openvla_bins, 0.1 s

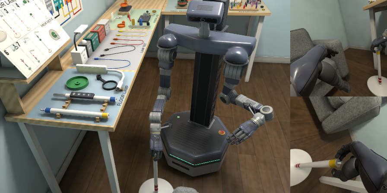R 59 362 1471, -23 82 52, 27 57 -78, 32, tips 15 23 124, 24 70 125, 7 70 125, -10 40 66, -21 39 60. L 481 228 1340, -60 68 42, 56 -3 83, 96, tips 15 12 123, 21 -106 124, 4 -106 125, -13 -107 122, -28 -104 102. Base. Camera 1604, -5 -80 -60

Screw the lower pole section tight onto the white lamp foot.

128 128 128 132 130 115 86 128 128 128 128 128 128 128 128 128 128 128 128 128 128 128 128 128 128 128 128 128 255 128 128 128 128 128 128 128 128 128 128 128 128 128 128 128 128 128 128
